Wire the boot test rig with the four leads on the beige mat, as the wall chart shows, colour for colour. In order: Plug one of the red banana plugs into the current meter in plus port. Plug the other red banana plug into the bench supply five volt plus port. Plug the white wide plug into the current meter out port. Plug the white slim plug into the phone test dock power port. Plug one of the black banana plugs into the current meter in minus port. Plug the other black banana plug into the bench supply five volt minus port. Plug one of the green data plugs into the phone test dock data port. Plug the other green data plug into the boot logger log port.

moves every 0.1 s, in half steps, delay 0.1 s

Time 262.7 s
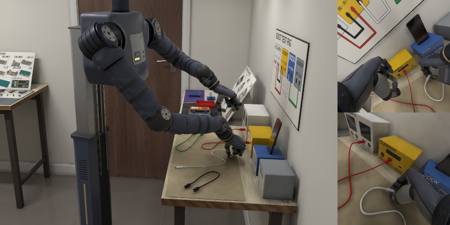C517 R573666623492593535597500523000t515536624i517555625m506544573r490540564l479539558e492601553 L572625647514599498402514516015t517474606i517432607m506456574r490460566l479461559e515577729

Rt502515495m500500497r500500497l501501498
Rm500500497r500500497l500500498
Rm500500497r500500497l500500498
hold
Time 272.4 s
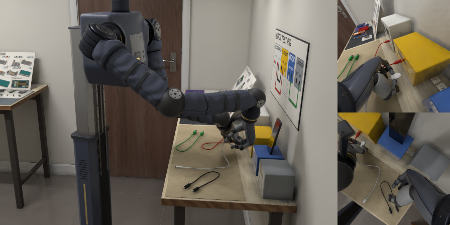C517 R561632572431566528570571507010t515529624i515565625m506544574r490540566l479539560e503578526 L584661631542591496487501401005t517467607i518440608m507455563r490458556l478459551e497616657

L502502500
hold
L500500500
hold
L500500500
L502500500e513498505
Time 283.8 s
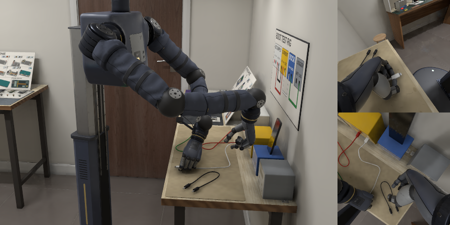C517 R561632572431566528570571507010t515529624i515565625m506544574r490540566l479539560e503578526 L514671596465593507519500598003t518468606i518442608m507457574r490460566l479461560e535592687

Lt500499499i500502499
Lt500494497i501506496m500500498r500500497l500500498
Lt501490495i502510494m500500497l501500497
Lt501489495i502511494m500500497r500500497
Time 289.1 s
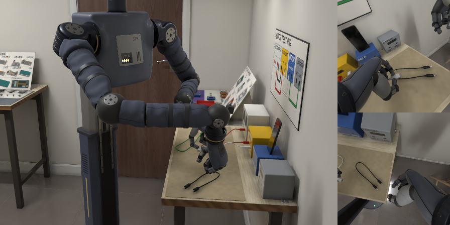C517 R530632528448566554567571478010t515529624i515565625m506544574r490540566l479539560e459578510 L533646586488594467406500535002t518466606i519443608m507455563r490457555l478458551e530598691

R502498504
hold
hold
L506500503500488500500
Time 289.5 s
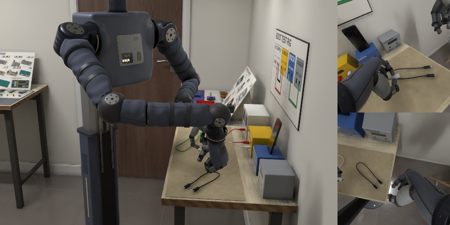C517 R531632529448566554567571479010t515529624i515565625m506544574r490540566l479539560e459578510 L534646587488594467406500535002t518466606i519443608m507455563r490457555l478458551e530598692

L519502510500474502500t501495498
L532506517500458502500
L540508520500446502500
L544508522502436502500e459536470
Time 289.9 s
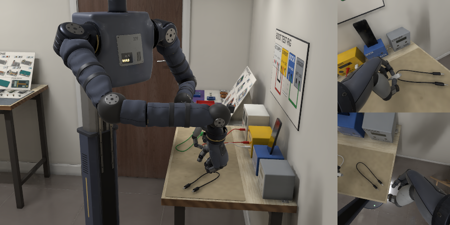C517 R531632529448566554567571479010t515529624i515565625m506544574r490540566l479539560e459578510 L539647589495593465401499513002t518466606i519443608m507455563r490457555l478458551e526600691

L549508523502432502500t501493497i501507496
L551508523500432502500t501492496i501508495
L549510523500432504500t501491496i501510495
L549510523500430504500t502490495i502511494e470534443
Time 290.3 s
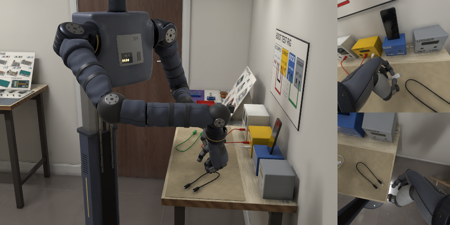C517 R531632529448566554567571479010t515529624i515565625m506544574r490540566l479539560e459578510 L550649594510593466407497464002t518466606i519443608m507455563r490457555l478458551e517608684

L551508523498430502500t501488494i502512493
L551506523498432500500
L551508523498432502500t501488494
L550508521498432502500e495516428
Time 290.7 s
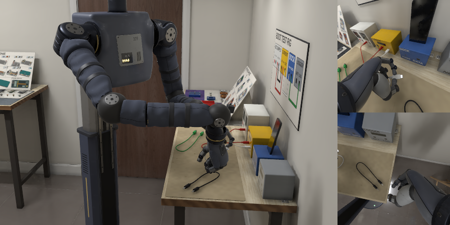C517 R531632529448566554567571479010t515529624i515565625m506544574r490540566l479539560e459578510 L561650600523593473436494424001t517466607i527445608m507455563r490457555l478458551e511614671

L550510519498434502500e505512429
L548514517500442502500t504489494i494509493e509506435
L546518513500454500500t505491495i494508494e512502444
L543526508498470500500t505492495i494507495
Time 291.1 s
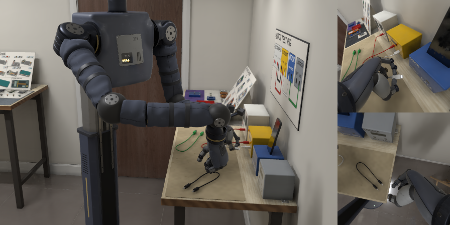C517 R531632529448566554567571479010t515529624i515565625m506544574r490540566l479539560e459578510 L572653604532594485476492403001t517466607i526445608m507455563r490457555l478458551e511617656

L540534502498486500500t504493496i496506496
L534536499500496500500t501494497i498506497
L528530499t500493496i500507496
L518520500t500492496i500508496
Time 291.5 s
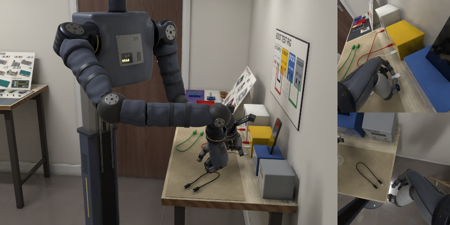C517 R531632529448566554567571479010t515529624i515565625m506544574r490540566l479539560e459578510 L580660605533594488487492401002t520466606i519443608m507455563r490457555l478458551e514616650

L510510499t501493496i501507496
L504504500t500495497i501505497
hold
hold
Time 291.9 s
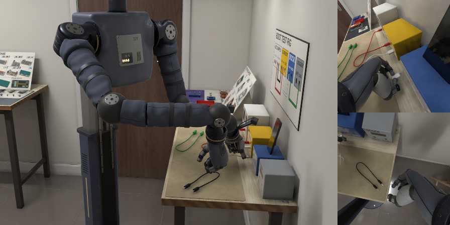C517 R531632529448566554567571479010t515529624i515565625m506544574r490540566l479539560e459578510 L582662604533594488486492401002t520466606i518443608m507455563r490457555l478458551e515616649

L502500498502502498500t500495498
L506500497506506495500
L510500495507508493500
L512500495507510493500
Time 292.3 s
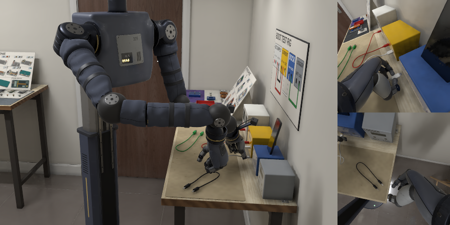C517 R531632529448566554567571479010t515529624i515565625m506544574r490540566l479539560e459578510 L583662604535593489484495402002t520466606i518443608m507455563r490457555l478458551e515616649

L514500495505508493500
L514500497
L512500499
L510500499
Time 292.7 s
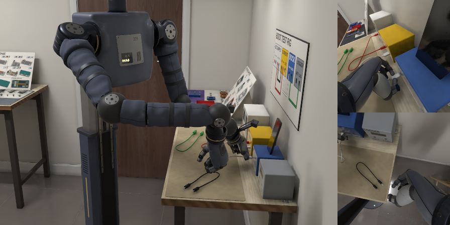C517 R531632529448566554567571479010t515529624i515565625m506544574r490540566l479539560e459578510 L586663603537592491479498402002t519466606i518443608m507455563r490457555l478458551e517616648

L510500499t500494497i501507496
L510500499t501493497i502508496
Lt501491496i502509495
Lt502490495i502511494
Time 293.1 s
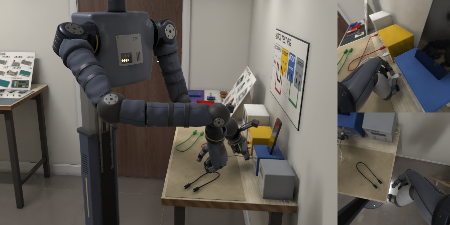C517 R531632529448566554568571479010t515529624i515565625m506544574r490540566l479539560e459578510 L587662603538592491479498402002t518466606i519442608m507455563r490457555l478458551e517615648

Lt502489494i502512493
Lt502488494
Lt502486493i503514492
L504500500500502500500t502485492i502516490
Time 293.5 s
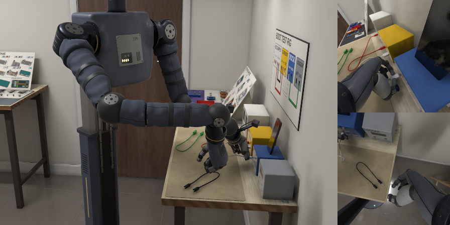C517 R531632529448566554568571479010t515529624i515565625m506544574r490540566l479539560e459578510 L587663603538592491479499402002t518466606i519442608m507455563r490457555l478458551e517615648

L502500500t503483491i503517489
L500498500
hold
L502498500
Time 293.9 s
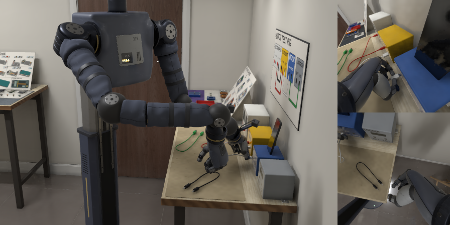C517 R531632529448566554567571479010t515529624i515565625m506544574r490540566l479539560e459578510 L587662603538592490478499402002t518466606i518443608m507455563r490457555l478458551e517615648

hold
L506500499
L508502499
L510500499
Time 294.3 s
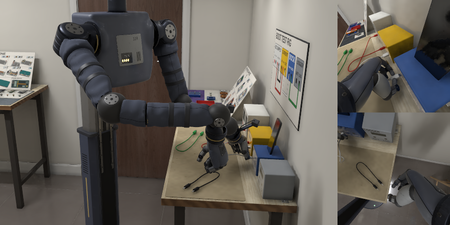C517 R531632529448566554568571479010t515529624i515565625m506544574r490540566l479539560e459578510 L587662603537592491478499402002t519466606i518443608m507455563r490457555l478458551e517615648

L512500499
hold
hold
hold
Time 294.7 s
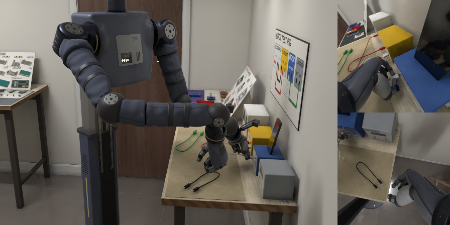C517 R531632529448566554568571479010t515529624i515565625m506544574r490540566l479539560e459578510 L587662603537592491479499402002t518466606i518443608m507455563r490457555l478458551e518615648

hold
hold
hold
hold
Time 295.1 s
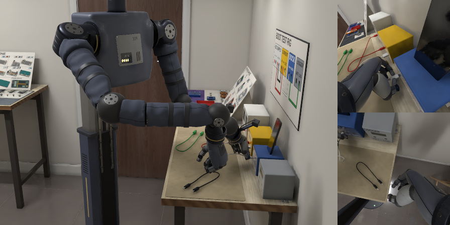C517 R531632529448566554568571479010t515529624i515565625m506544574r490540566l479539560e459578510 L587662603537592491479499402002t518466606i518443608m507455563r490457555l478458551e518615648

hold
R511502507493496493500 L504502500
R518504516484494482500 L496500500
R527508525475490468500 L482498502e493502511
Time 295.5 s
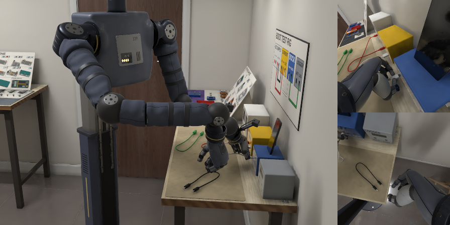C517 R532632530450570550571567478010t515529624i515565625m506544574r490540566l479539560e459578510 L587662603538592490479499402002t518466606i518443608m507455563r490457555l478458551e518615648

R531510533468486459500 L466492503t501485492i503515490
R532512539465482451500 L458480502500502500500t501490495i503511493m500500499
R534512541464482445500 L454470499496508502500t501493497i502509495
R534516539468482443500 L453472489490522505500t500492496
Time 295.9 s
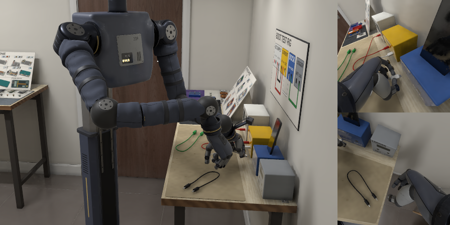C517 R540635536471592527590535474010t515529624i515565625m506544574r490540566l479539560e454582509 L580659603537592489477498403002t518466606i523443608m507455562r490457555l478458551e515616651

R534518539472482441500 L454478479485536508500t500491496i497509495
R534520539474482438500 L452484467481548512500t500492496e488496558
R532520539476482440500 L452488461478558516500m500500501e496492561
R530520533480484446500 L452490459478562520500t501491496i502510494e502490558
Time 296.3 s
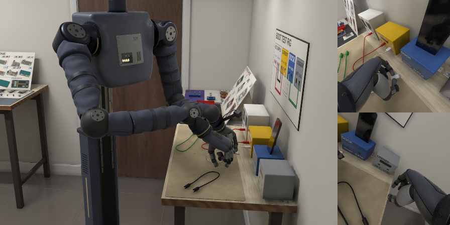C517 R549639543512599505598489484010t515529624i515565625m506544574r490540566l479539560e446590512 L569655597525592469451485414002t517466606i518443609m507455562r490457555l478458551e510616660

R525516528485488453500 L452490459478562522500t501489495i502512493e509488551
R516512516491492469500 L451490457480560522500t502487494i503513492e518486542
R507508507494496484500 L453492456482560524500t502486492i503515491e525484532
L460492460486554524500t502484491i504516489e528486519
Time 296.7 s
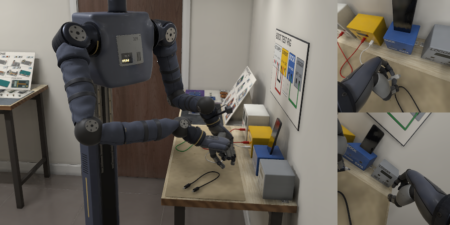C517 R554641548539592498592461495010t515529624i515565625m506544574r490540566l479539560e439600519 L557652587492587452423464447002t517466607i518443609m507455563r490457555l478458551e512614671

R500504500500500498500 L467492467488546519500t502482490i504517488e529490509
L478494478493530513500e521494504
L489496489497516508500
L495500494498506504500t502484491i503516489
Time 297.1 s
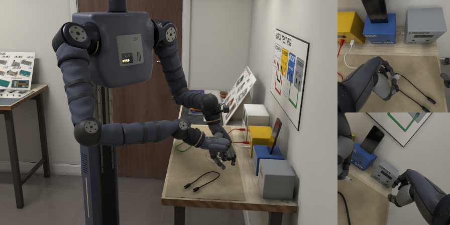C517 R554642548541591498591459495010t515529624i515565625m506544574r490540566l479539560e438601520 L550651581468582452417452473002t517466607i518443609m507455563r490457555l478458551e517612673

L500500498t502489494i503512493m500500499
Lt501492496i501509495
hold
hold
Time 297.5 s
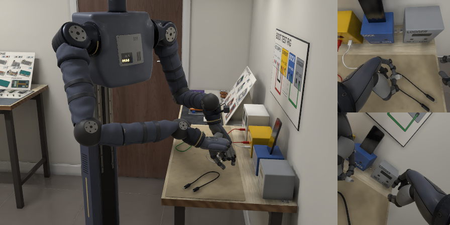C517 R554642548541591498591459495010t515529624i515565625m506544574r490540566l479539560e438601520 L550651581466581452417450474001t517466606i522443609m507455562r490457555l478458551e518612673

Lt502492496m500500501
hold
hold
hold
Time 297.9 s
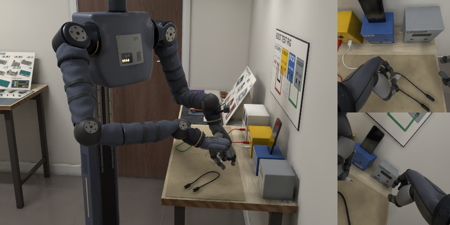C517 R554642548541591498591459495010t515529624i515565625m506544574r490540566l479539560e438601520 L550651581466581452417450474002t517466607i518443609m507455563r490457555l478458551e518612673

hold
hold
hold
hold
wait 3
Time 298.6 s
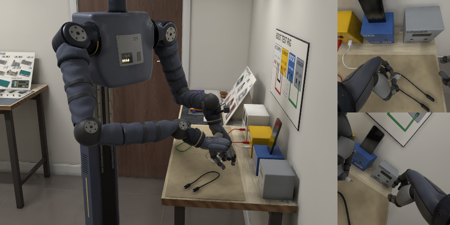C517 R554642548541591498591459495010t515529624i515565625m506544574r490540566l479539560e438601520 L550651581466581452417450474002t517466606i518443609m507455563r490457555l478458551e518612673

hold
hold
hold
hold
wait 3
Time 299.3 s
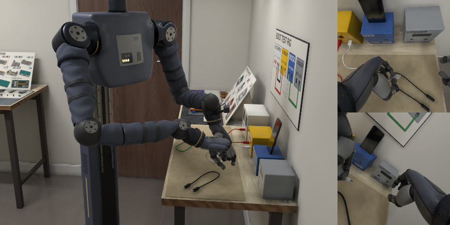C517 R554642548541591498591459495010t515529624i515565625m506544574r490540566l479539560e438601520 L550651581466581452417450474001t517466606i518443609m507455563r490457555l478458551e518612673

hold
hold
hold
R497496506503502508500t500501500i500498500 L494498503503506492500
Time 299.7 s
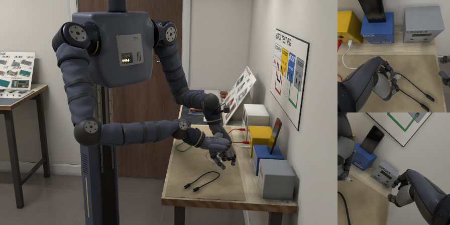C517 R554642548541591498591459495010t515529624i515565625m506544574r490540566l479539560e438601520 L550651581466581452417450474001t517466606i518443609m507455563r490457555l478458551e518612673

R493492515506506519500t501507498i501492498m500500499r500500499l500500499 L489494507506512481500t501493497i502508495
R491488527511510531500t500504499i500496499m500499500r500501500 L483490512511518467500t500494497i501507495
R484486538516514543500t501510498i501491498m500500498r500500498l500500498 L477486514512524457500i501507496
R480482542519516548500t500499501i500501501m500500501r500500501l500500501e561474502 L471484515511528449500
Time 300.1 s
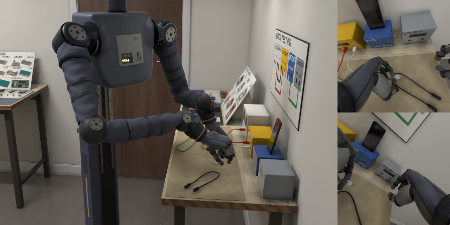C517 R552641552525597502596475488002t515534623i516559624m506543573r490540565l479539559e442599519 L548650583477589460407468481001t517466606i518443608m507455563r490457555l478458551e518611675

R478482542521516550500t499496501i499505501 L472484517506530445500
R478484542523516552500t499493502l500500501 L472486517500530444500t501493497i502508495
R478484542527516550500 L470486517496530444500t501492496i502509494e491476553
R478484540529516547500 L470484517490530445500t501491496i502510494e494470557
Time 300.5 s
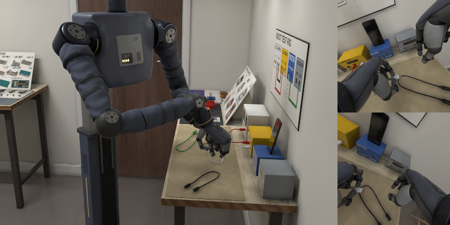C517 R546637562489598517596515476007t515531624i515563625m506544574r490540566l478539560e454594522 L543646587506594465400508502001t517466606i519443609m507455563r490457555l478458551e516608684

R478486538531516547500 L472484517484530445500t501490495i502511493e496466557
R478488540535516545500 L472486517478530446500t501489494i502512492e497466555
R478490538534516543500 L472488517475530448500e503468546
R477492534532514537500 L473490515473528456500i500511493
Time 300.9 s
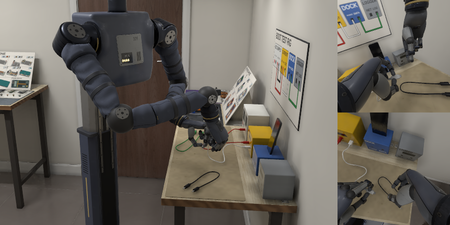C517 R540634572462582542581551473009t515530625i515563625m506544574r490540566l478539560e463592527 L538642590533580450414547519001t517466606i524444608m507455563r490457555l478458551e515602695

R481494528527512529500 L479492512476524466500t503488494i495509494
R488496519518508520500 L487494507484516478500t504490495i495508495
R493498509509504511500e506494497 L492496505491508489500t504491495i499508495
Re503492492 Lt503494497i501505497
